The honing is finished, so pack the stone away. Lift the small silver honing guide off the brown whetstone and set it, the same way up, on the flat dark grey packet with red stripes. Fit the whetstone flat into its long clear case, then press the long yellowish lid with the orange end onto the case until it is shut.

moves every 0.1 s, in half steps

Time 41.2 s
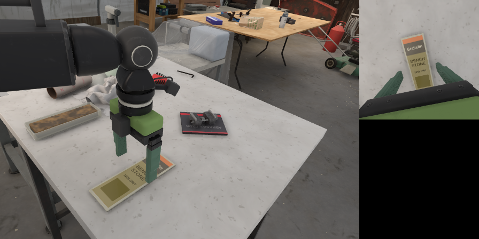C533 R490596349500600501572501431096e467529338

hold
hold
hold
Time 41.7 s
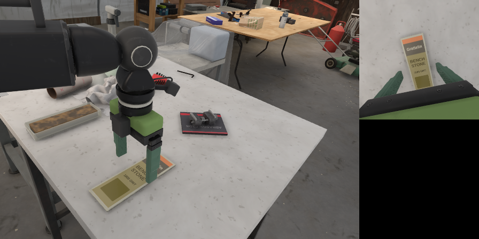C533 R490596349500600500572500431096e467529338

R500544500e499542501
R500550500e499552501
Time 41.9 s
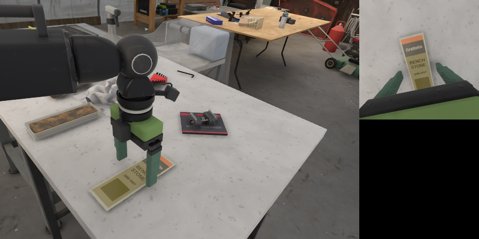C533 R490600349500600500572500431096e467532338

R500546500e499546501
R500528500
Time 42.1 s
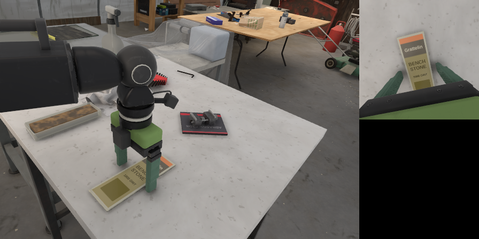C533 R490604349500600500572500431096e467536338

hold
hold
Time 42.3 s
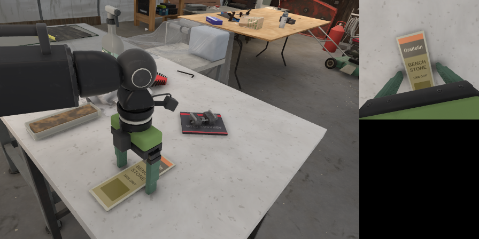C533 R490605349500600500572500431096e467538338

hold
R500500500500500500461
hold
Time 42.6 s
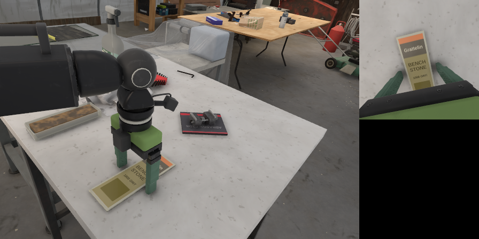C533 R490605349500600500572500431095e467538338

hold
hold
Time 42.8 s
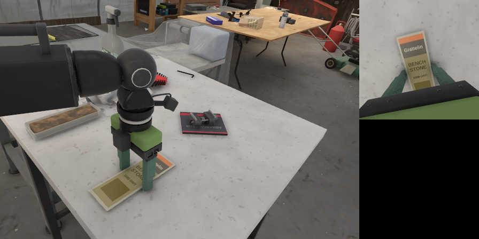C533 R490605349500600500572500431072e467538338

hold
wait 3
R500496500
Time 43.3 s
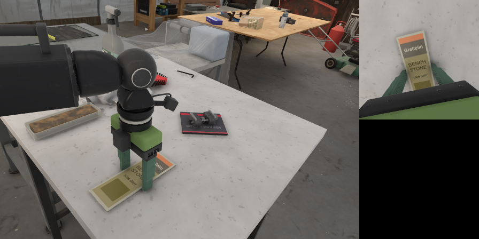C533 R490605349500600500572500431071e467538338

R500484500e499484501
R499468501e499468501
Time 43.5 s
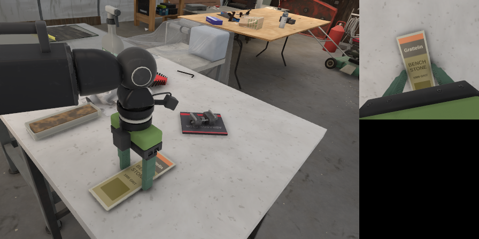C533 R490604348500600500572500431071e467537338

R499454501e500454503
R500450500e500450503
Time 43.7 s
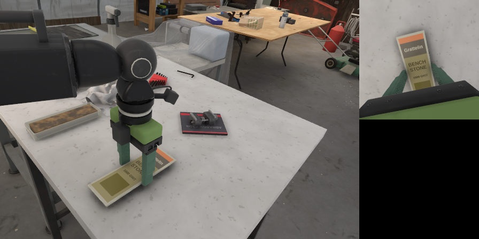C533 R490600349500600500572500431071e467534338

R501460501e501462501
hold
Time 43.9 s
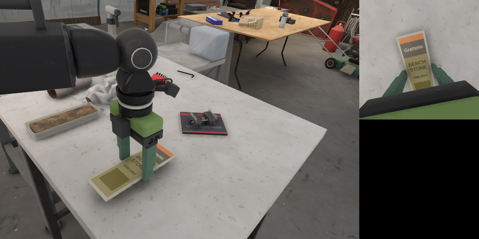C533 R490596349500600500572500431071e467530338

hold
R500500500
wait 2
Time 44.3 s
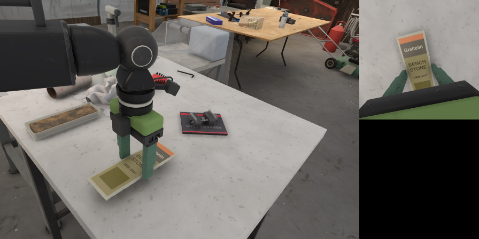C533 R490596349500600500572500431071e467529338

R473500521
R446500545
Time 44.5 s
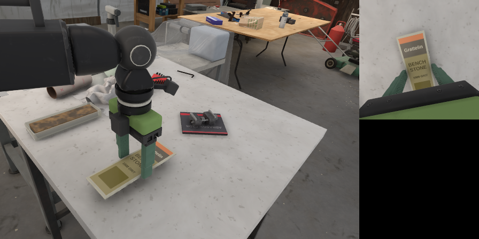C533 R488596350500600500572500431071e467529339

R417500570
R401500582
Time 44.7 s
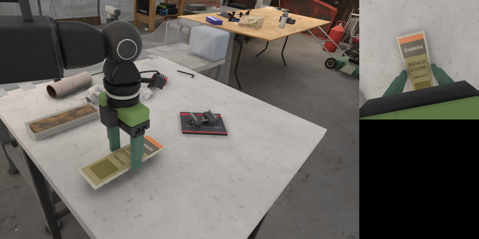C533 R481596356501600500572500431071e461529343

R391500590
R389500592
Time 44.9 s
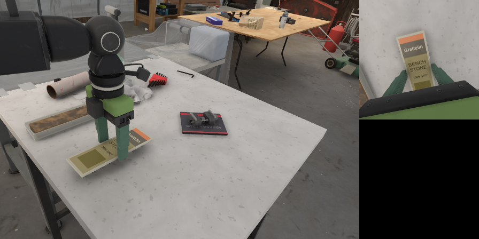C533 R472596364501600500572499431071e453529349

R387500594
R387500594
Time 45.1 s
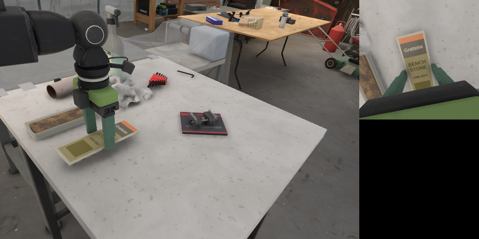C533 R463596372501600500572499431071e444529355

R387500594
R387500594
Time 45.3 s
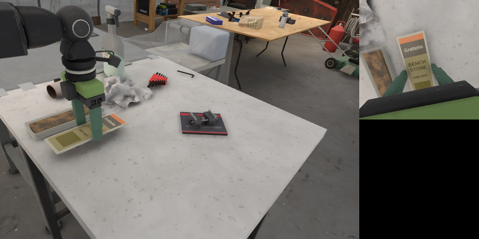C533 R453596380501600500572499431071e436529361

R387500594
R391500590
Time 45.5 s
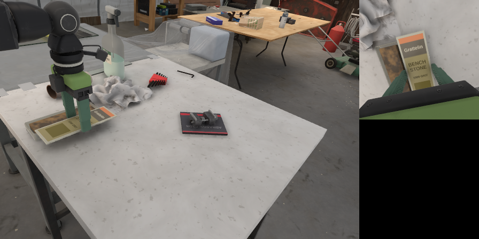C533 R444596387501600500572499431071e428529368

R408500575
R430500557
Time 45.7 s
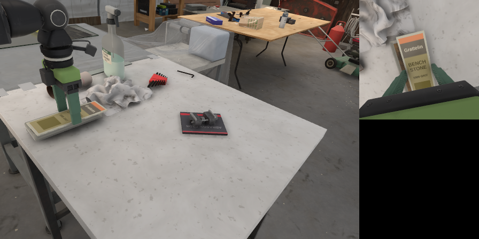C533 R436596394501600500572499431071e421529374

R458500534
R480500517
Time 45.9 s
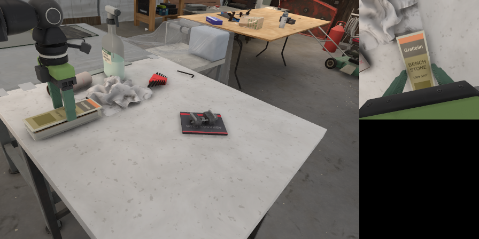C533 R433596396500600500572500431071e417529377

hold
hold
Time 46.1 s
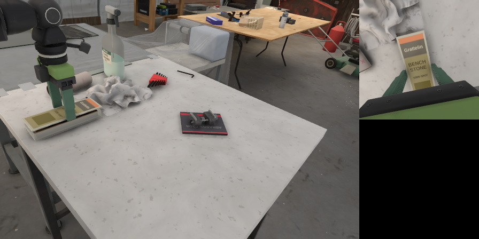C533 R432596397500600500572500431071e417529377

hold
R500502500
R500508500e500508500
R500516500e500518500
